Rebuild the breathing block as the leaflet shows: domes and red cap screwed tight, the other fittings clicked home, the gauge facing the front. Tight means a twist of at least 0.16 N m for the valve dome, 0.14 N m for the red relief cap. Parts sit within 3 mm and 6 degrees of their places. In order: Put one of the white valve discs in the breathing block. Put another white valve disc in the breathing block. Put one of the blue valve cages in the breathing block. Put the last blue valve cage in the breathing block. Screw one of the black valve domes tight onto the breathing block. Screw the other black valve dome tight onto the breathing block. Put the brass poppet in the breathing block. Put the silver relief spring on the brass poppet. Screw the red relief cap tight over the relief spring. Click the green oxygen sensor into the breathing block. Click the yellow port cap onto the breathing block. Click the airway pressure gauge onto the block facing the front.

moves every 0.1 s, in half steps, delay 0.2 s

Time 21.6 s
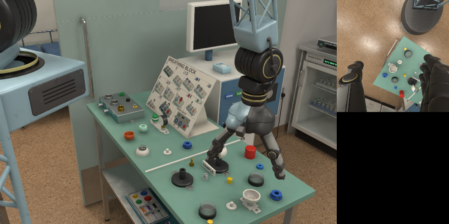C526 R557624436500600500414500551152t500408676i530590678m500590678r470590678e519447417

hold
B502500503
B507500513
B513500526
R500500506 B520501540
B526501551
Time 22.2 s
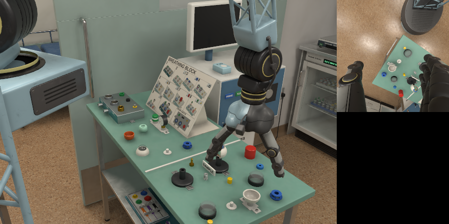C526 R557624440500600501413500549152t500408676i530590678m500590678r470590678e519447419

B532502561
R500500502 B536502567
R500500504 B539503574
B540503576
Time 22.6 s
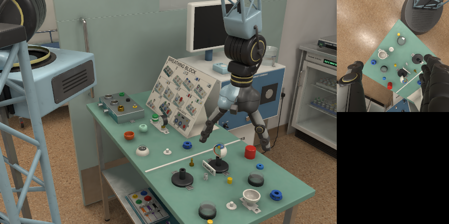C526 R554624471500600501407500536152t500408676i530590678m500590678r470590678e520447441

B540503578
B539503574
B537503571
B534502563
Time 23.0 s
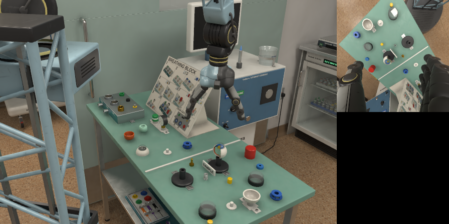C526 R542624514500600500401500515152t500408676i530590678m500590678r470590678e515447477

B529502554
B523501543
B517501532
R502500494 B510500518
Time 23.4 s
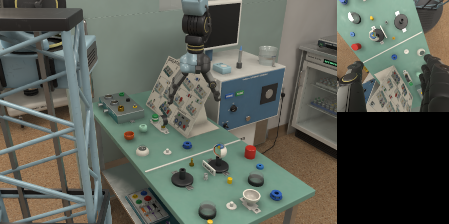C526 R526624547500600500400500498152t500408676i530590678m500590678r470590678e505447507

hold
hold
hold
R500498500
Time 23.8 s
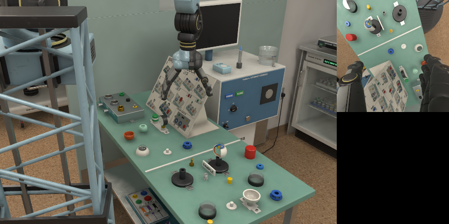C526 R522624554500600500400500494152t500408676i530590678m500590678r470590678e501447517

hold
hold
R500500498
hold
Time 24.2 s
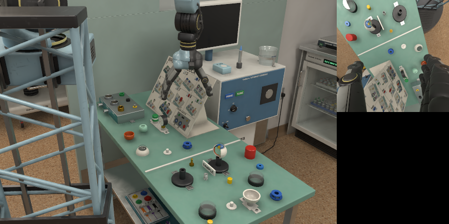C526 R522624554500600500400500494152t500408676i530590678m500590678r470590678e501447517

hold
Ri500502499r500502499
Ri500510495r500510495
Ri500520490r500520490
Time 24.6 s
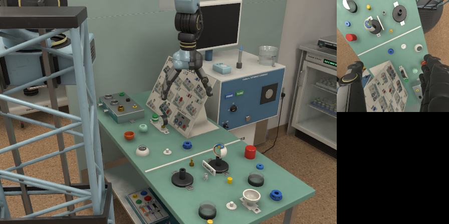C526 R522624554500600500400500494152t500408676i530590678m500590678r470590678e501447517

Ri500523487r500523487
Ri500525484r500525484
Ri500516489r500516489
Ri500511491r500511491
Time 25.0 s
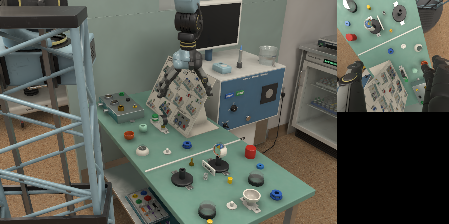C526 R522624554500600500400500494152t500407676i530610668m500590678r470610668e501447517

Ri500504496r500504496
hold
R500498498t500503500m500497500
R502498492t500507500m500494500
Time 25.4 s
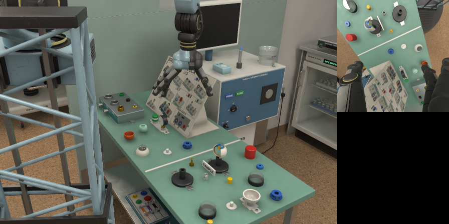C526 R522624554500600500400500494152t500407676i530624658m500590678r470624658e501447517

R507496484t500509500m500491500
R509496476500504500500t500511500m500490500
R514494467500508500500t500510499m500489499
R516492459500516500500t500509499m500489499
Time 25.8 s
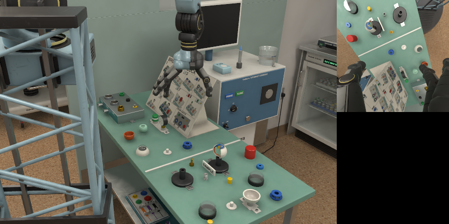C526 R523623552500600500400500494144t500415676i530624657m500582679r470624657e502447516

R521490449500522500500t500507500m500490500
R523490443500528500500t500506500m500490500
R525490441500532500500t500506500m500489500
R525488443500536500500t500507500m500488500
